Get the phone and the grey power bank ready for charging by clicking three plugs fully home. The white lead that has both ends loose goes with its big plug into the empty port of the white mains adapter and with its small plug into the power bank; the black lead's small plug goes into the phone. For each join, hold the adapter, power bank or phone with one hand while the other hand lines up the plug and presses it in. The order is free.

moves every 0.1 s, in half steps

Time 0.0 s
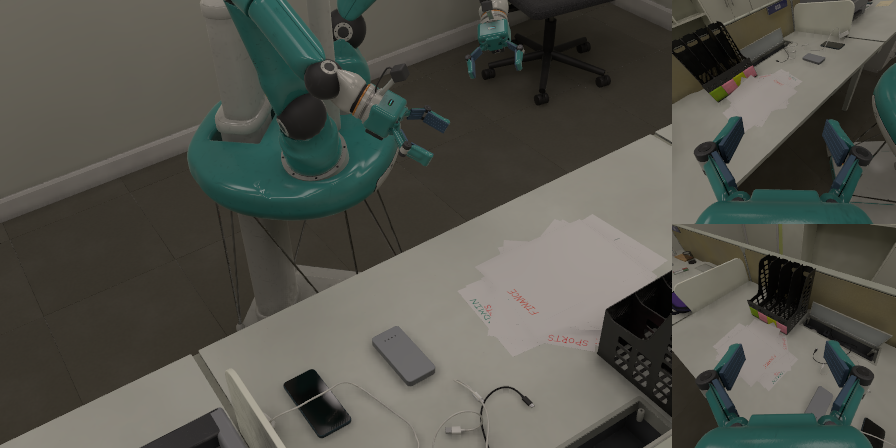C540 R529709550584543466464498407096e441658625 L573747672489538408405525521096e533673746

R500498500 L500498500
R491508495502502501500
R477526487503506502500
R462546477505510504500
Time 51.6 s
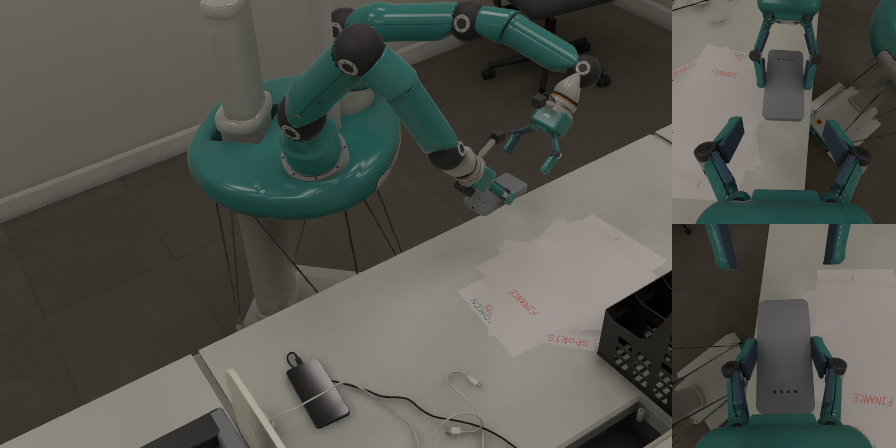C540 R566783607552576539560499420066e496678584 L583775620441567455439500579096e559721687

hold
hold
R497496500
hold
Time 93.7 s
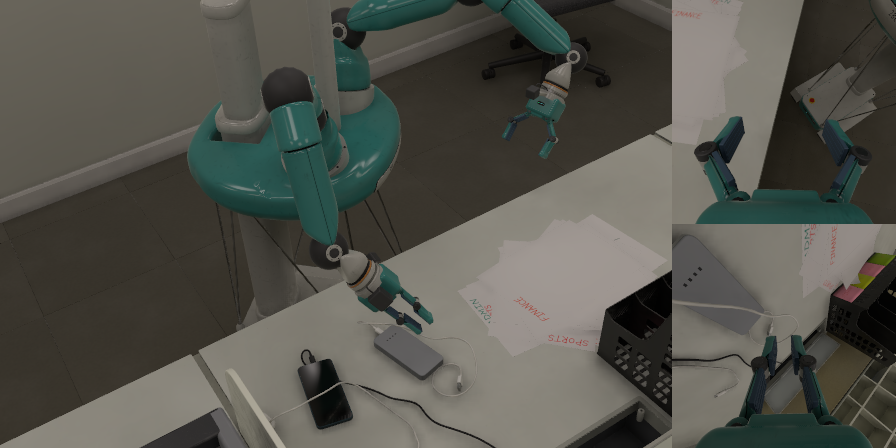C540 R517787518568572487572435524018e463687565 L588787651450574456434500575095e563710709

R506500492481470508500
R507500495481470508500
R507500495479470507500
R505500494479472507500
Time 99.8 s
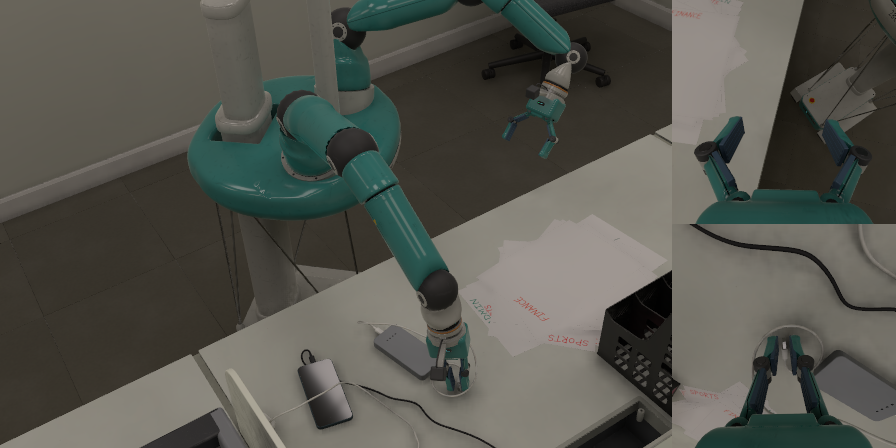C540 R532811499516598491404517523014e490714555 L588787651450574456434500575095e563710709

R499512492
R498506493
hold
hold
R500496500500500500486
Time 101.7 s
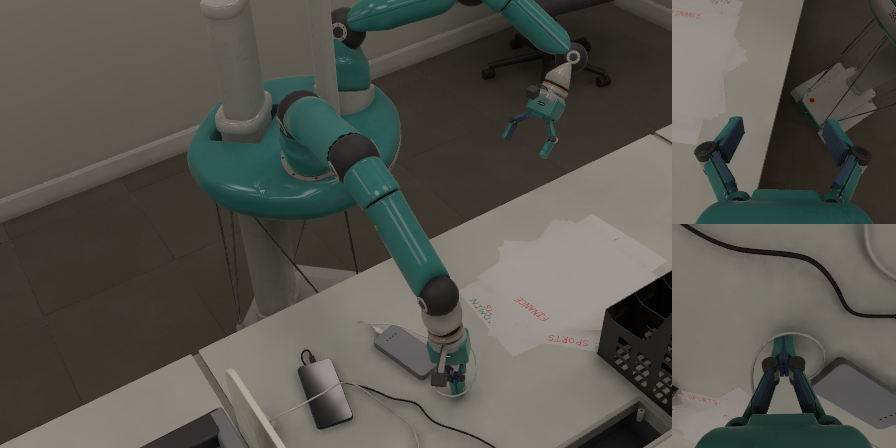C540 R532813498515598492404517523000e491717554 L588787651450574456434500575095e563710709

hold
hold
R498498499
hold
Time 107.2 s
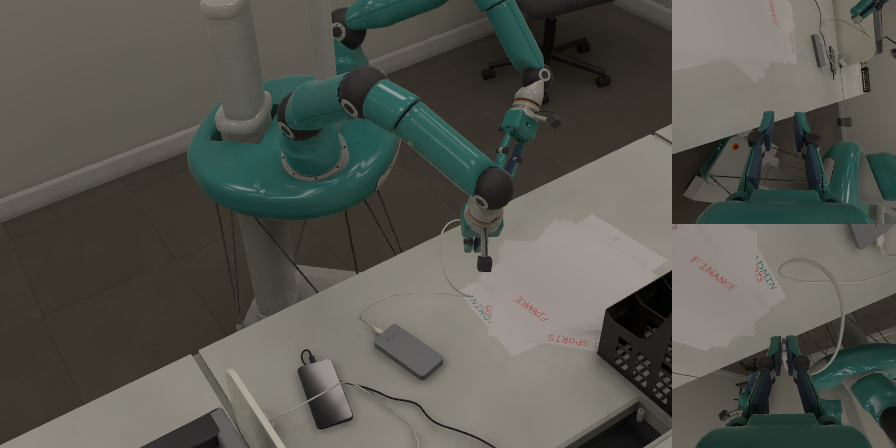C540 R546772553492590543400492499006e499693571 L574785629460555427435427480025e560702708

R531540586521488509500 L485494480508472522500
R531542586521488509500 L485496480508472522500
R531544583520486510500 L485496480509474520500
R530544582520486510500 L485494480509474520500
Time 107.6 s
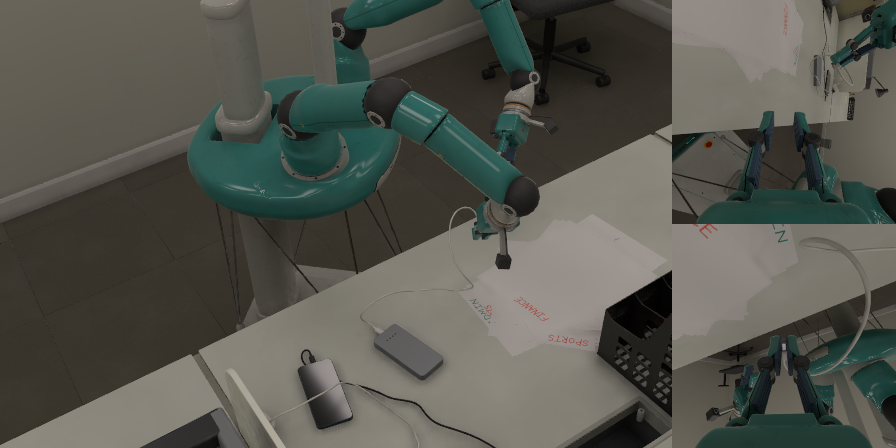C540 R553782572480581555402485486006e510701573 L571785625467555423454420463025e558700706

R528544581521488509500 L486496482509472520500
R526542574519490508500 L486496482509472520500
R523538561515492507500 L485496480508472522500
R517528546512494504500 L485496480508472522500
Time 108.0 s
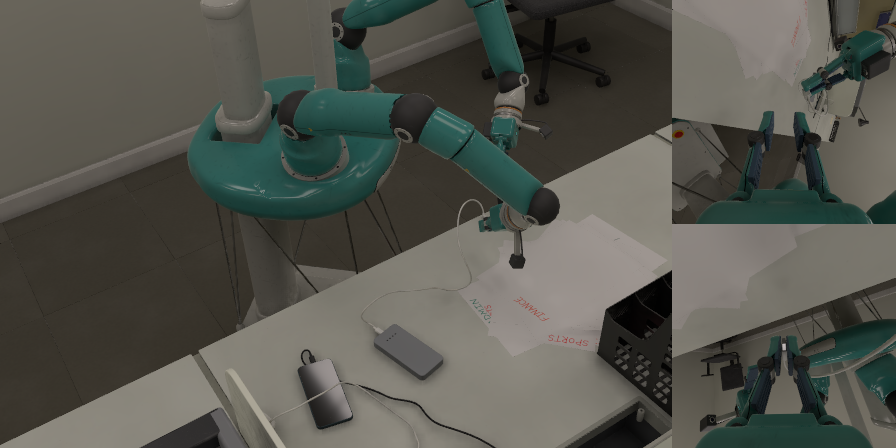C540 R559792588469571564405480476006e521713576 L568785620475555420477417449025e555697704

R512518533508496503500 L485496480509472520500
R505508517504498501500 L484494482509472520500
R499500504 L484494482508472522500
R498496499500500500500 L485496480508472522500
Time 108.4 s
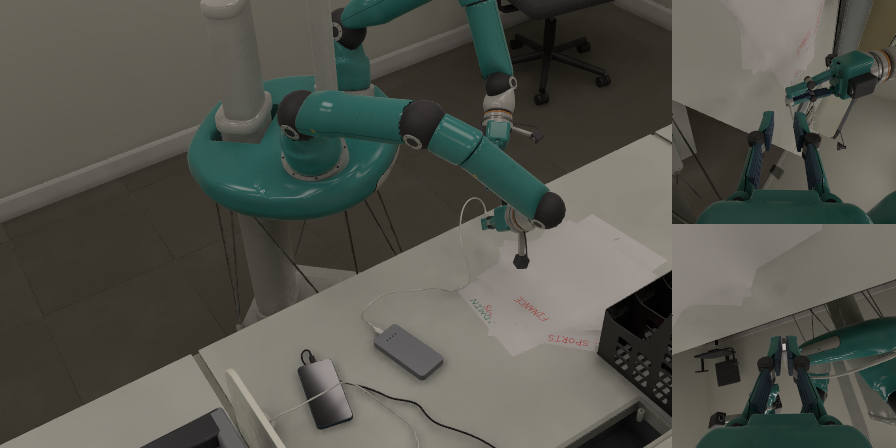C540 R561794593467567566406480473006e524717578 L565784616483557420503419441025e552694701

L485498480509474520500
L488496483511476519500
L488496486509478517500
L490496490504482514500
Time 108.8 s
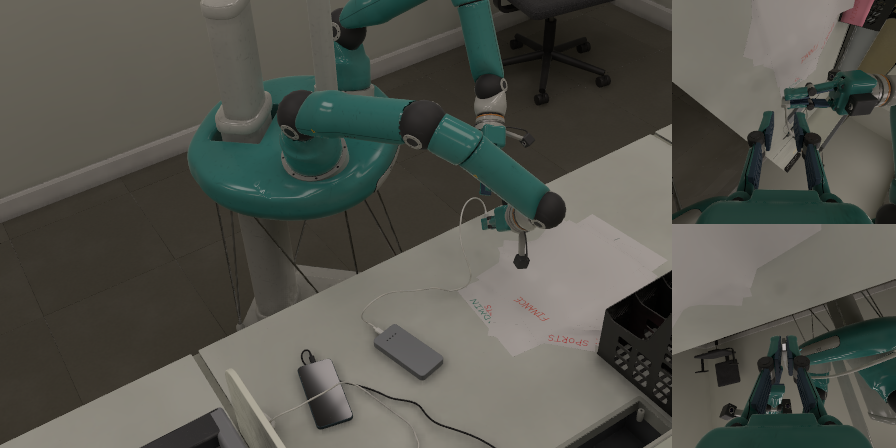C540 R561794593466568566406480473006e524717578 L562784612489561422527426439025e549691697

R499498502 L493496492504488508500
L495496496502494504500
hold
hold
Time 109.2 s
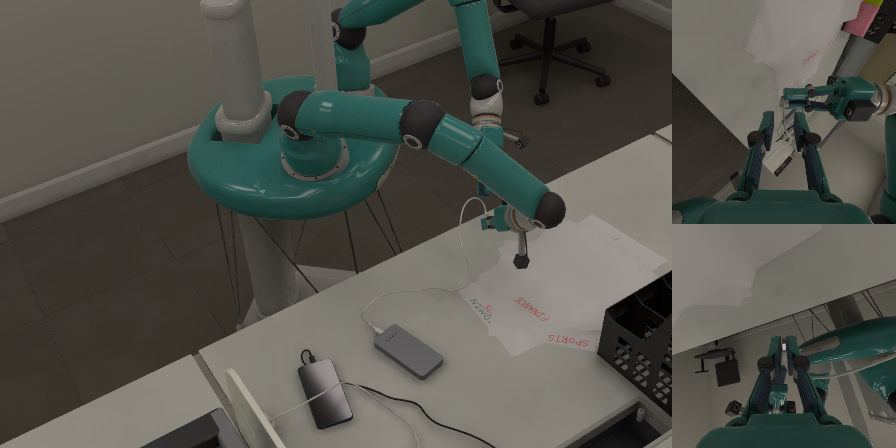C540 R561794593466568566406480473006e524717578 L561784611492562422534428439025e548690696

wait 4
L500498500
hold
L499502494498500499500
L499514482497502498500
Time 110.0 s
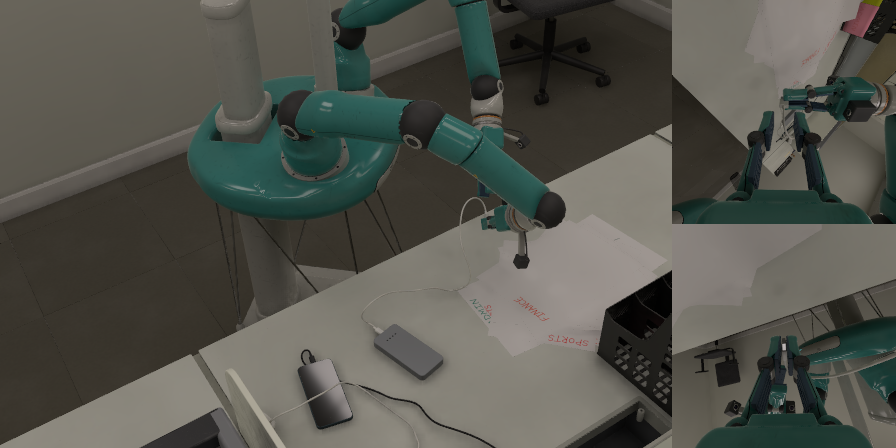C540 R561794593466568566406480473006e524717578 L561784610492561422533427440025e548691695

L498522473495502496500
L498520473
L497516478497500498500
L498512480
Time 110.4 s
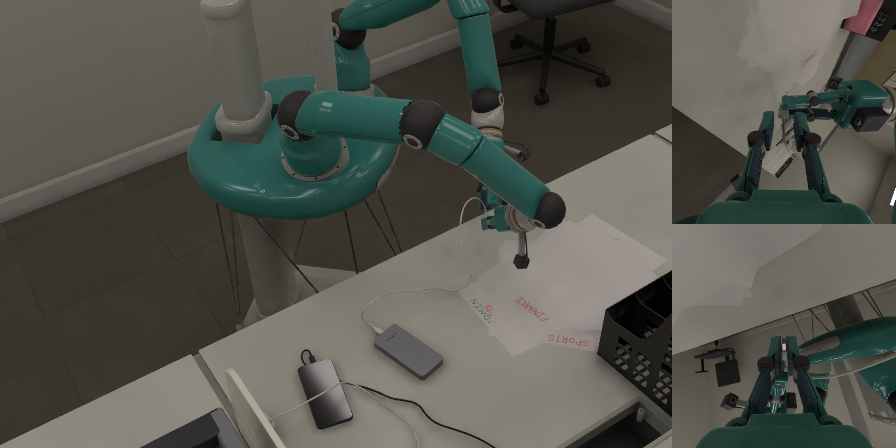C540 R561794593466568566406480473006e524717578 L561789605492560420531425441025e549696690

L496510482
L497508485
L496506489
hold
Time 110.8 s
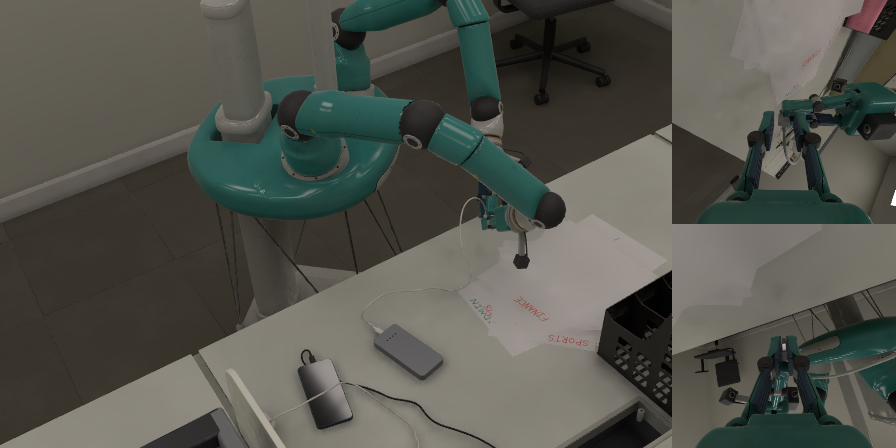C540 R561794593466568566406480473006e524717578 L561792601492559420531425442025e549699687

hold
hold
L500498500500500500474
hold
hold
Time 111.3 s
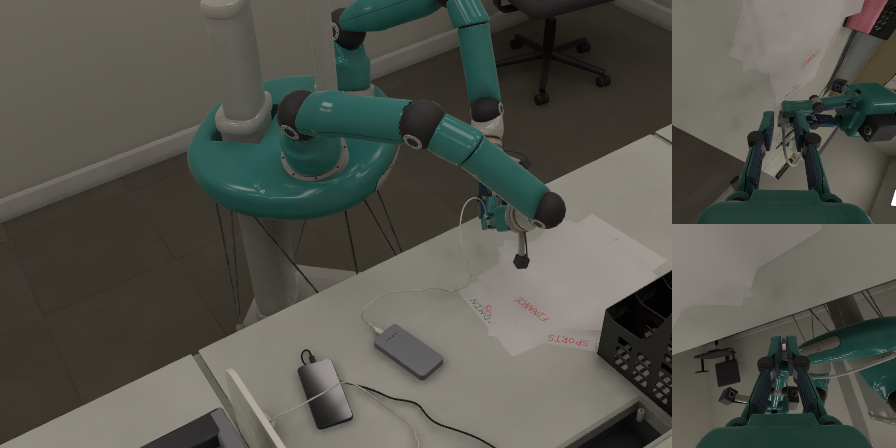C540 R561794593466568566406480473006e524717578 L561792601492559420531425442024e549699687

hold
hold
hold
hold
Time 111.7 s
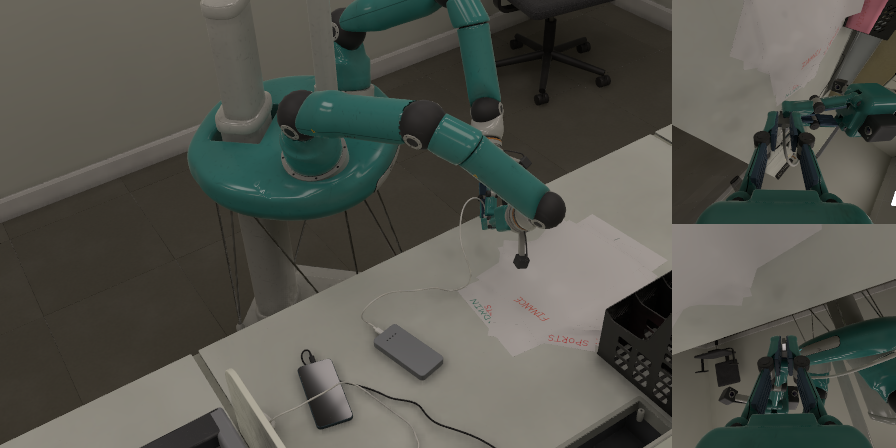C540 R561794593466568566406480473006e524717578 L561792601492559420531425441014e549699687

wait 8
R497498500500500500510
R497498500500500500508
hold
hold
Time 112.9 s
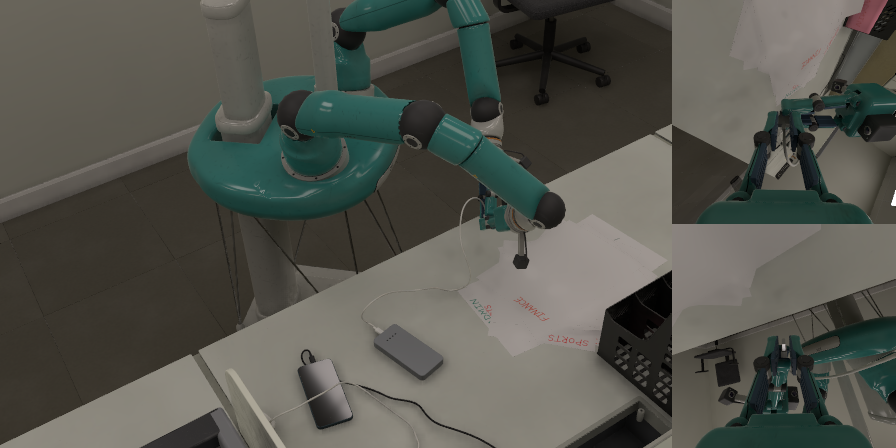C540 R561794593466567566406480473016e524717578 L561792601492559420531425442014e549699687

R502492494
R509478479
R514462470500500500515
R510442475
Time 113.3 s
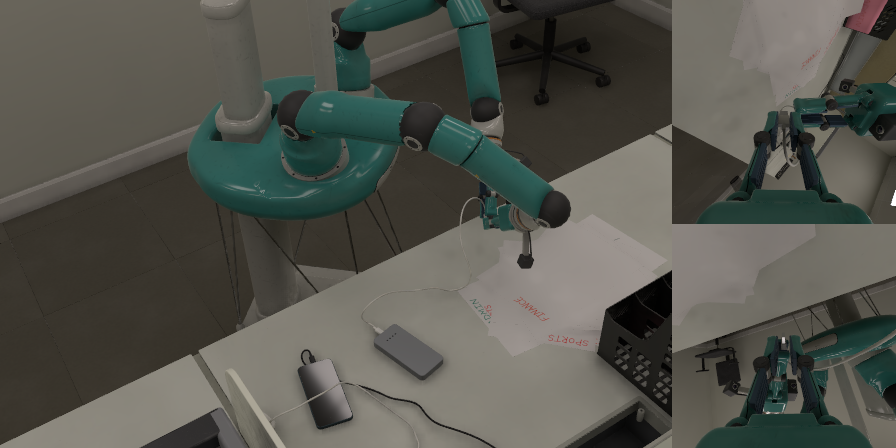C540 R563790589466567566406480473014e524718578 L561792601492559420531425442014e549699687

R506422482
R501404488497500500500
R487402484493500502540
R465414470486502504540
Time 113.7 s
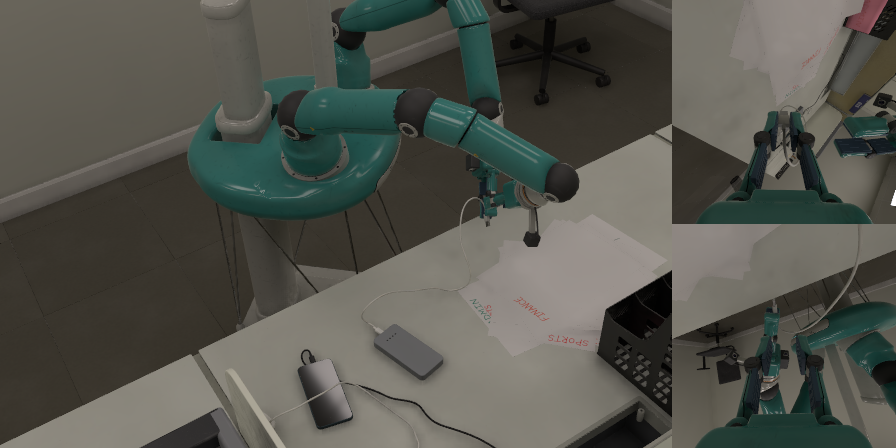C540 R563771585466569564406478473035e521709579 L561792601492559420531425442014e549699687

R443432453479502507537
R426454442474502507500
R419472438471502508500
R417480437470502509500
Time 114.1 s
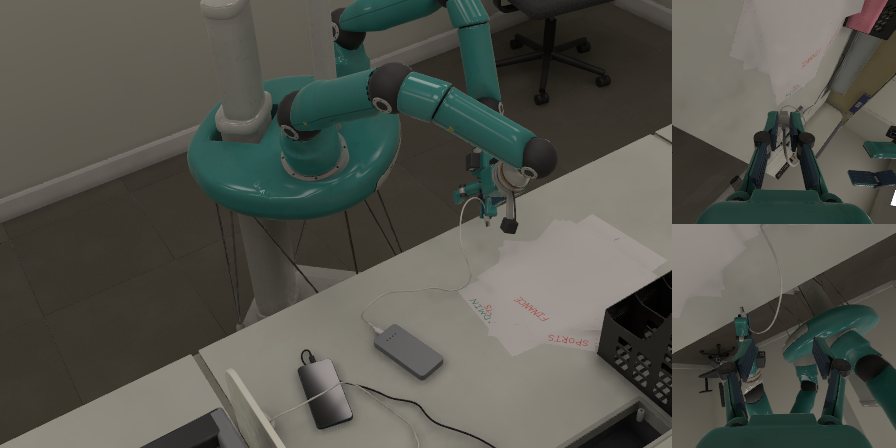C540 R548761573464578551407470481072e509694577 L561792601492559420531425442014e549699687

R417482434467502510500
R415486433467502510500
R415488433467502510500
R416492431467504510500
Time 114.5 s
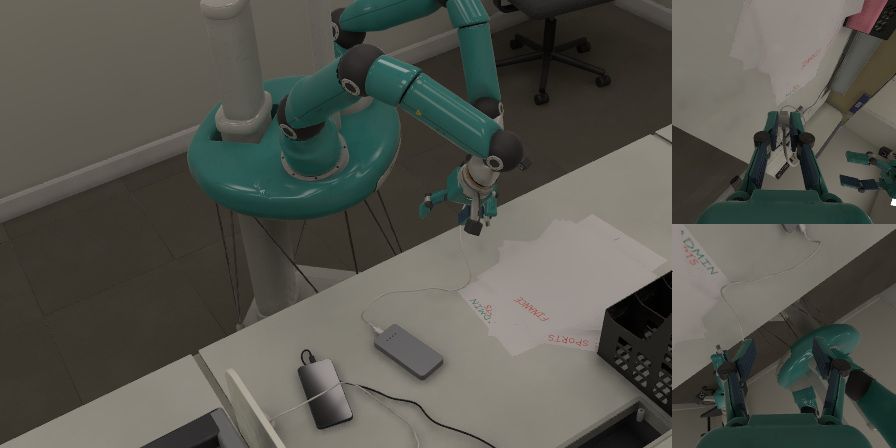C540 R529758558459586531409460492072e496684577 L561792601492559420531425442014e549699687

R416496431467504510500
R415498433467502510500
R415500433467502510500
R415504433467502510500
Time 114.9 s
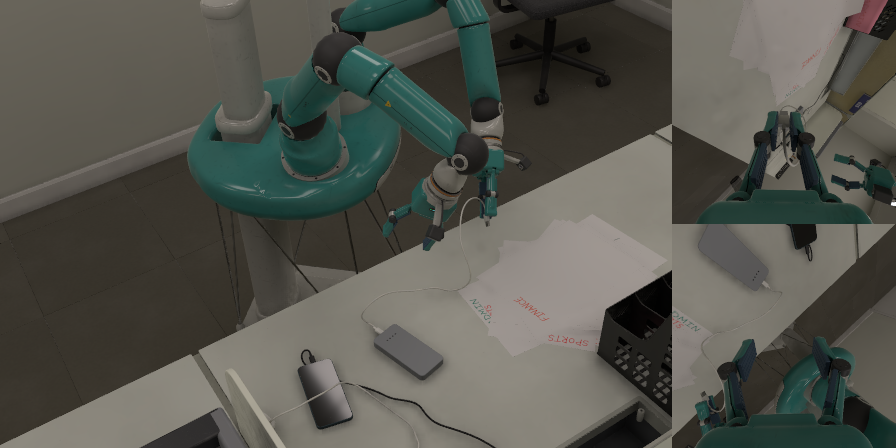C540 R511758543454588510412454505072e485678578 L561792601492559420531425442014e549699687

R418506433467502510500
R418510433467502510500
R417512434467504510500
R417516434467504510500
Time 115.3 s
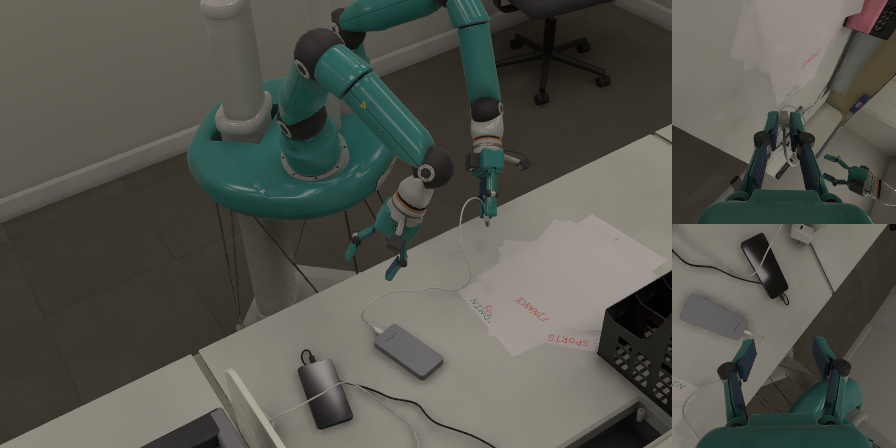C540 R492760528448585490415451519072e478676578 L561792601492559420531425442014e549699687

R418518433467502510500
R418520433468502508500
R418524436468502508500
R418528436467502510500
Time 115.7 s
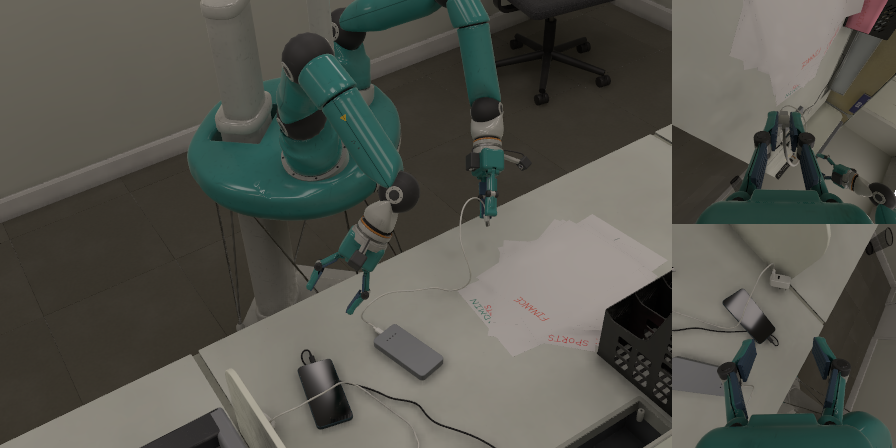C540 R474765513443577472419452533072e473677575 L561792601492559420531425442014e549699687

R421530435467502510500
R424534438468502508500
R431538443474502507500
R442544454481502505500
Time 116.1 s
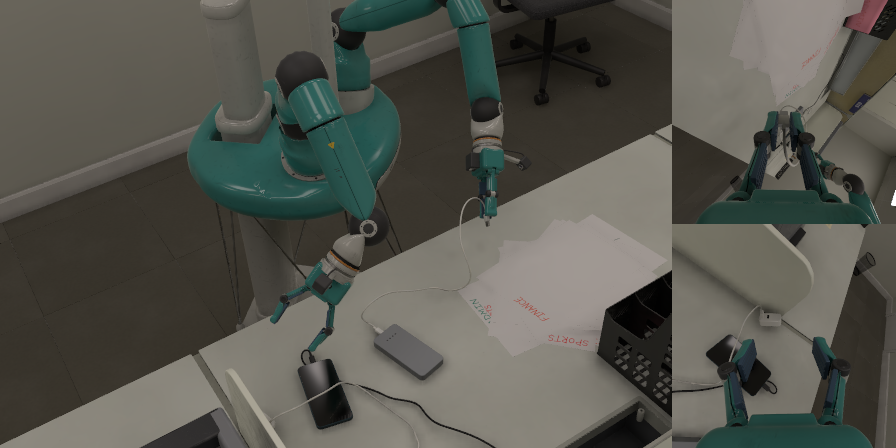C540 R458772499437565457423456546072e470683568 L561792601492559420531425442014e549699687

R456550465485502503500
R469554475490500503500
R474558482
R477560484
